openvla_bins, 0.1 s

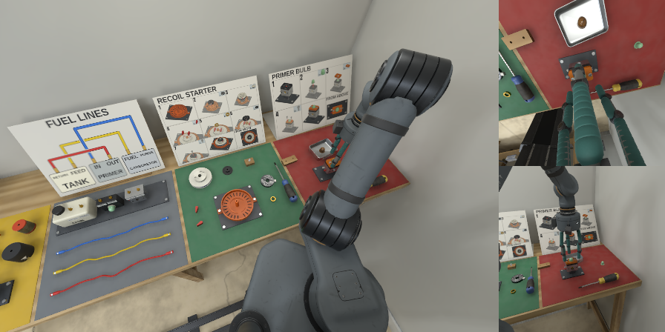R 348 -31 798, 0 54 84, 65 -63 41, 62. Camera 772, 0 -54 -84

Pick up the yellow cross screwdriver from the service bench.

130 128 128 128 130 131 124
